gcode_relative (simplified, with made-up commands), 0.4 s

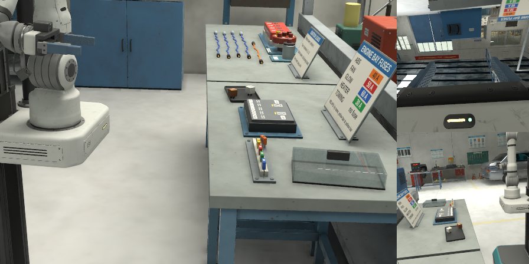R 236 -245 338, 100 5 -7, -5 100 -2, 110. Base. Camera 668 -1501 607, -12 93 -34, 99 14 3

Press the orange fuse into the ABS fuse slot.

G91 G1 X3.5 Y0.5 Z-2.0 A-1.4 B0.6 C1.0 S110.0
